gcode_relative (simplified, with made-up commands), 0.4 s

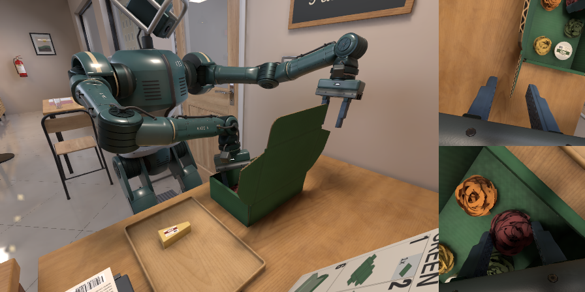R 442 19 840, 25 -3 -97, -68 -72 -15, 53. L 622 234 1051, -1 -23 -97, -99 13 -2, 41. Base. Camera 797 -419 1235, -64 65 -40, 72 69 -2

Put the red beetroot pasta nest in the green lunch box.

T1 G91 G1 X0.7 Y-0.3 Z-11.9 A-0.1 B0.2 C0.0 S64.1
